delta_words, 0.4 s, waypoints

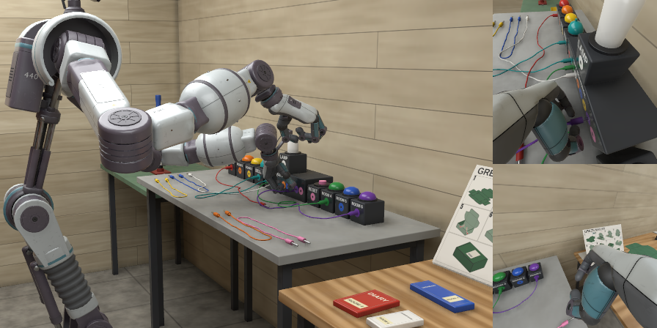R 159 250 1752, 11 88 46, 97 0 -23, 10, tips 24 37 133, 26 80 135, 9 54 92. L 159 518 2307, 57 81 -12, 45 -43 -78, 10, tips 24 -37 133, 26 -80 135, 9 -54 91. Base. Camera 553, 0 17 98, 100 1 0

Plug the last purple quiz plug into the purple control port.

R right 0 close 1t500500500i499500500m500500500 L left 16 down 5 near 8 close 1t500500500i500500500m500500501 B500500500
